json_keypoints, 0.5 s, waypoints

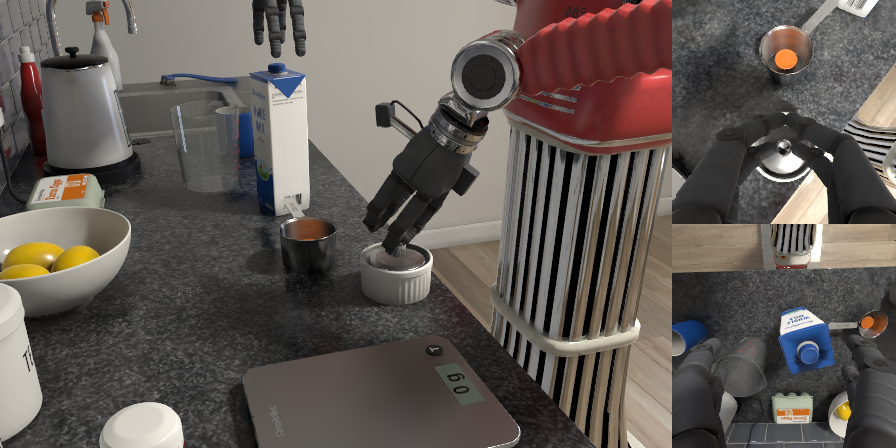R 539 -74 265, 0 0 -100, 0 100 0, 126, tips 18 -74 147, 18 74 147, -18 74 147, -18 -74 147. L 480 272 78, 32 -38 -87, -77 -64 0, 0, tips 18 8 146, 18 -5 147, -18 -16 146, -18 17 147. Camera 738 942 397, -25 -88 -40, -96 28 -2
{"right": {"points": [539.2, -73.8, 385.4, 538.9, -146.9, 265.4, 539.0, -0.8, 265.4], "thumb": [18.4, -73.8, 146.7], "index": [18.4, 73.6, 146.7], "middle": [-18.4, 73.6, 146.7], "ring": [-18.4, -73.6, 146.7]}, "left": {"points": [441.6, 317.9, 182.5, 472.5, 265.9, 78.4, 487.9, 278.7, 78.5], "thumb": [18.5, 7.8, 146.1], "index": [18.4, -5.0, 146.5], "middle": [-18.4, -16.0, 146.3], "ring": [-18.4, 16.6, 146.5]}}

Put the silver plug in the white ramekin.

{"right": {"points": [539.3, -74.0, 385.3, 539.1, -147.1, 265.3, 539.2, -1.0, 265.3]}, "left": {"points": [441.2, 317.2, 159.5, 472.3, 265.1, 55.4, 487.6, 278.0, 55.5], "thumb": [18.5, 7.6, 145.2], "index": [18.4, -4.0, 145.1], "middle": [-18.4, -11.3, 144.6], "ring": [-18.4, 12.8, 145.2]}}
